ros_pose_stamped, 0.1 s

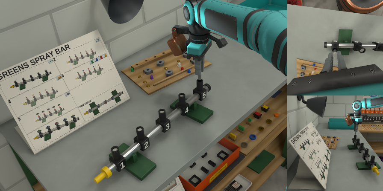R 613 -124 156, 0 -1 -100, -53 85 0, 15. Base. Camera -133 446 782, 72 -33 -61, -49 -87 -10
pose: {position: {x: 0.6133, y: -0.1243, z: 0.1560}, orientation: {x: 0.274, y: -0.962, z: 0.003, w: 0.001}}
gripper: {position: 0.0147}
base: {forward: 0.0000, left: 0.0000, turn_left: 0.000}

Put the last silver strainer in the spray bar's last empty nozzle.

pose: {position: {x: 0.6129, y: -0.1243, z: 0.1448}, orientation: {x: 0.274, y: -0.962, z: 0.002, w: 0.001}}
gripper: {position: 0.0127}
base: {forward: -0.0001, left: 0.0001, turn_left: 0.000}
